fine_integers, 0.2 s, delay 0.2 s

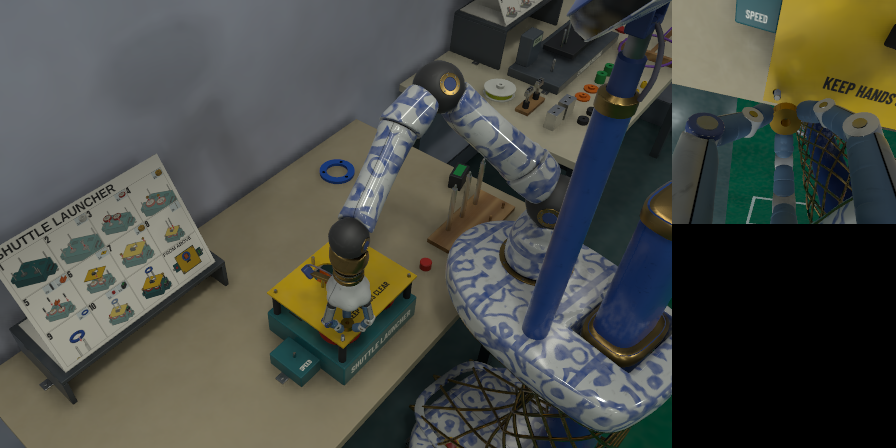R 204 413 939, 0 -1 -100, -9 -100 1, 22, tips 0 -19 146, 19 10 147, -15 9 146. Base. Camera -418 936 2022, 56 -44 -70, -62 -78 0
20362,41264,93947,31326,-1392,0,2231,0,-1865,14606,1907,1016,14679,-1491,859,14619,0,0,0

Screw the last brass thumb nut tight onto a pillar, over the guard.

20162,41601,93228,31420,-951,-12,758,100,-885,14147,543,252,14044,-487,342,14117,-1,-1,1
